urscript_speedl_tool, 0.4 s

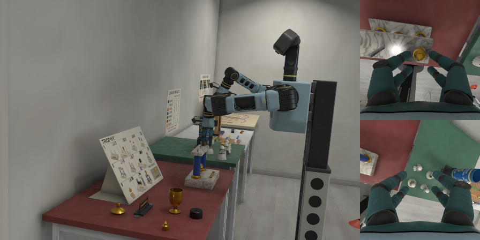R 220 223 2203, -37 91 20, -9 -25 96, 48, tips 19 -32 131, 19 32 131, -19 33 131, -19 -33 131. L 169 391 1952, 0 100 0, 14 0 99, 33, tips 19 24 131, 19 -25 131, -19 -24 131, -19 24 131. Base. Camera 587, 1 14 99, 100 -6 0

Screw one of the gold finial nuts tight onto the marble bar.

speedl(in_tool([0.000, 0.000, 0.000, 0.00, 0.00, 0.00]), a=5) # right
rq_move(144) # right
set_thumb([0.000, 0.000, 0.000]) # right
set_index([0.000, 0.000, 0.000]) # right
set_middle([0.000, 0.000, 0.000]) # right
set_ring([0.000, 0.000, 0.000]) # right
speedl(in_tool([0.014, 0.034, 0.000, 0.01, -0.01, -2.12]), a=5) # left
rq_move(181) # left
set_thumb([0.000, 0.000, 0.000]) # left
set_index([0.000, 0.000, 0.000]) # left
set_middle([0.000, 0.000, 0.000]) # left
set_ring([0.000, 0.000, 0.000]) # left
set_base([0.000, 0.000, 0.000])
